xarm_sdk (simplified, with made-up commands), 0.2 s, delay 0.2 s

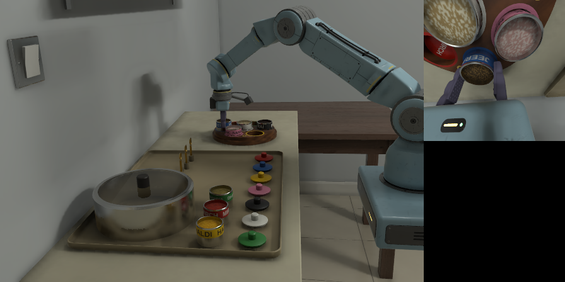R 605 -332 54, 0 1 -100, -11 99 1, 53. Base. Camera 369 1107 457, 18 -94 -30, -98 -18 -5
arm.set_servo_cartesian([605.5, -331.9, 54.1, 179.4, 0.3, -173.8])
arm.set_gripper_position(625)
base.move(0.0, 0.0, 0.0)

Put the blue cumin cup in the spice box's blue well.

arm.set_servo_cartesian([605.5, -331.9, 44.6, 179.6, 0.4, -173.8])
arm.set_gripper_position(512)
base.move(0.1, -0.2, 0.0)
